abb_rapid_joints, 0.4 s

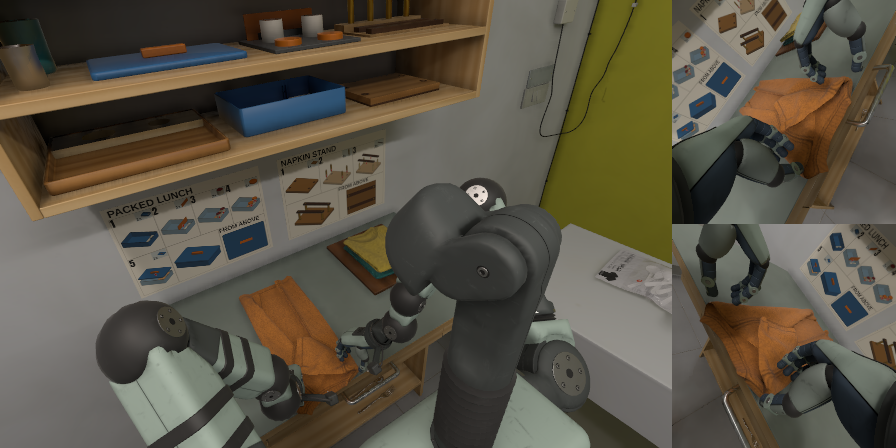R joints 131 21 43 140 34 33 -6, 393 -64 48, 0 10 -99, 94 35 4, 39, tips 13 14 105, 18 65 105, 3 65 105, -11 65 102. L joints 139 15 33 143 23 34 -5, 386 78 49, 1 -10 -100, -94 33 -4, 18, tips 12 -24 105, 17 -55 105, 3 -55 105, -11 -55 102. Torso joints 663. Base. Camera -69 216 800, 72 -41 -55, -53 -85 -6
T_ROB_R: MoveAbsJ [131.1,21.3,43.3,139.9,34.3,32.8,-6.4], vmax, fine, tool0;
T_ROB_R: g_MoveTo 38.7;
T_ROB_R: Set_thumb [12.6,13.7,104.6];
T_ROB_R: Set_index [17.7,65.1,105.2];
T_ROB_R: Set_middle [3.1,64.8,105.0];
T_ROB_R: Set_ring [-10.8,65.5,102.1];
T_ROB_L: MoveAbsJ [138.9,15.0,32.7,142.6,23.2,34.0,-5.1], vmax, fine, tool0;
T_ROB_L: g_MoveTo 17.9;
T_ROB_L: Set_thumb [12.5,-24.1,104.6];
T_ROB_L: Set_index [17.4,-54.5,105.4];
T_ROB_L: Set_middle [3.4,-54.7,105.2];
T_ROB_L: Set_ring [-10.8,-55.1,102.4];
Set_torso [663.4];
Set_base [0.0,0.0,0.0];

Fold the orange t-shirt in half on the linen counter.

T_ROB_R: MoveAbsJ [131.1,21.3,43.3,139.8,34.3,32.7,-6.4], vmax, fine, tool0;
T_ROB_R: g_MoveTo 39.0;
T_ROB_R: Set_thumb [12.7,13.4,104.6];
T_ROB_R: Set_index [17.7,65.2,105.2];
T_ROB_R: Set_middle [3.2,64.9,105.0];
T_ROB_L: MoveAbsJ [138.8,15.0,32.8,142.5,23.2,33.9,-5.1], vmax, fine, tool0;
T_ROB_L: g_MoveTo 18.1;
T_ROB_L: Set_thumb [12.3,-23.7,104.3];
T_ROB_L: Set_index [17.5,-54.4,105.4];
T_ROB_L: Set_middle [3.4,-55.1,105.0];
T_ROB_L: Set_ring [-10.7,-55.2,102.3];
Set_base [-0.3,-0.1,0.0];
